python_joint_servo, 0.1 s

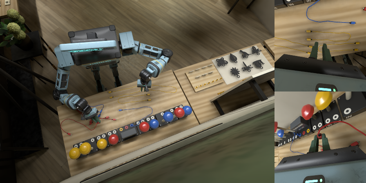R joints 67 30 -38 114 37 -76 54, 588 -122 941, 65 38 -66, 10 -90 -42, 13. L joints 103 68 -61 128 88 -98 41, 424 302 1004, 18 -5 -98, -29 -96 -1, 16. Torso joints 410. Base. Camera 848 85 2208, -33 13 -94, 24 97 5
right.servo_j([1.170, 0.529, -0.661, 1.987, 0.654, -1.328, 0.947])
right.gripper.move(0.013)
left.servo_j([1.792, 1.185, -1.070, 2.231, 1.542, -1.711, 0.721])
left.gripper.move(0.016)
torso.move(0.410)
base.move(0.000, 0.000, 0.000)

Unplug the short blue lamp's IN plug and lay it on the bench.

right.servo_j([1.256, 0.393, -0.773, 1.800, 0.541, -1.330, 0.899])
right.gripper.move(0.000)
